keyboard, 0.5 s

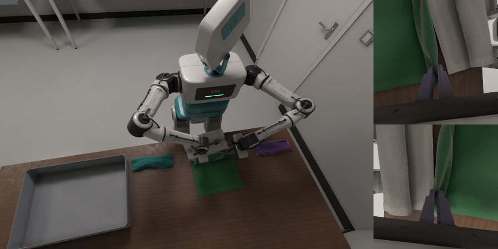R 147 1035 394, 10 99 11, 20 9 -98, 7. L 323 1036 430, -15 98 15, -19 -18 97, 10. Base. Camera 1888, 5 86 51, 100 -6 0

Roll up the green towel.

R> r4 w1 i16 j3 x1 L> a1 r4 w2 i15 j3 x4
